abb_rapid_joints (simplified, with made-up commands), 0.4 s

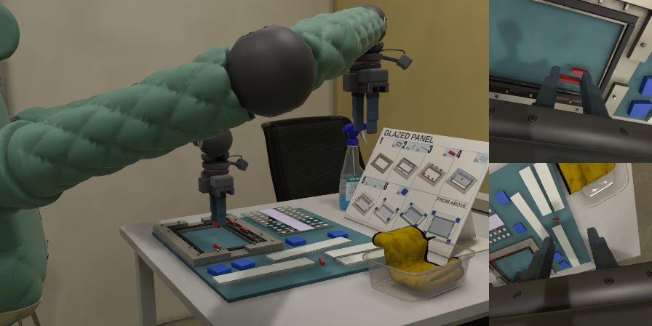R joints 114 38 -98 87 -72 98 -129, 844 -191 334, 0 0 -100, -3 -100 0, 46. L joints 102 44 -103 127 93 -81 -91, 596 110 80, 1 0 -100, 13 -99 0, 29. Torso joints 490. Camera 233 -1226 476, 31 94 -18, 95 -32 -3
T_ROB_R: MoveAbsJ [114.0,37.5,-97.5,87.2,-72.1,97.7,-128.7], v10, fine, tool0;
T_ROB_R: g_MoveTo 46.0;
T_ROB_L: MoveAbsJ [102.2,44.2,-103.2,127.1,93.4,-80.9,-91.0], v10, fine, tool0;
T_ROB_L: g_MoveTo 29.1;
Set_torso [489.9];

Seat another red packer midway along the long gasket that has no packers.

T_ROB_R: MoveAbsJ [113.9,37.4,-97.6,86.9,-72.1,97.7,-128.8], v10, fine, tool0;
T_ROB_L: MoveAbsJ [101.7,49.3,-104.2,136.9,90.5,-80.8,-86.8], v300, fine, tool0;
T_ROB_L: g_MoveTo 23.2;
